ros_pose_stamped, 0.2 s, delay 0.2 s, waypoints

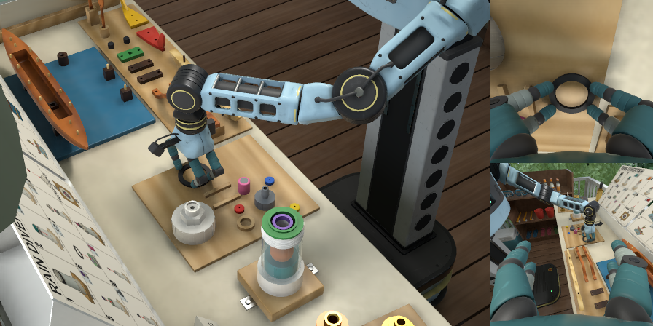R 336 -316 332, 20 89 -41, 97 -23 -2, 112, tips 19 -66 131, 19 66 131, -19 66 131, -19 -66 131. L 520 12 13, 0 0 -100, 2 -100 0, 45, tips 19 31 116, 19 -30 116, -19 -30 116, -19 30 116. Base. Camera 1013 951 1080, -39 -60 -70, -84 55 0
right_pose: {position: {x: 0.3356, y: -0.3164, z: 0.3322}, orientation: {x: -0.662, y: -0.516, z: -0.420, w: 0.346}}
right_gripper: {position: 0.1117}
right_thumb: {thumb_x: 0.0186, thumb_y: -0.0659, thumb_z: 0.1312}
right_index: {index_x: 0.0186, index_y: 0.0657, index_z: 0.1312}
right_middle: {middle_x: -0.0186, middle_y: 0.0657, middle_z: 0.1312}
right_ring: {ring_x: -0.0186, ring_y: -0.0657, ring_z: 0.1312}
left_pose: {position: {x: 0.5205, y: 0.0124, z: 0.0127}, orientation: {x: 1.000, y: 0.009, z: 0.000, w: 0.000}}
left_gripper: {position: 0.0448}
left_thumb: {thumb_x: 0.0186, thumb_y: 0.0309, thumb_z: 0.1164}
left_index: {index_x: 0.0186, index_y: -0.0301, index_z: 0.1164}
left_middle: {middle_x: -0.0186, middle_y: -0.0297, middle_z: 0.1161}
left_ring: {ring_x: -0.0186, ring_y: 0.0303, ring_z: 0.1164}
base: {forward: 0.0000, left: 0.0000, turn_left: 0.000}

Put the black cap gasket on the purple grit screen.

right_pose: {position: {x: 0.3351, y: -0.3159, z: 0.3324}, orientation: {x: -0.662, y: -0.516, z: -0.421, w: 0.345}}
left_pose: {position: {x: 0.5202, y: 0.0484, z: 0.0927}, orientation: {x: 1.000, y: 0.009, z: 0.003, w: -0.003}}
left_gripper: {position: 0.0287}
left_thumb: {thumb_x: 0.0186, thumb_y: 0.0266, thumb_z: 0.1142}
left_index: {index_x: 0.0186, index_y: -0.0258, index_z: 0.1144}
left_middle: {middle_x: -0.0186, middle_y: -0.0232, middle_z: 0.1135}
left_ring: {ring_x: -0.0186, ring_y: 0.0243, ring_z: 0.1143}
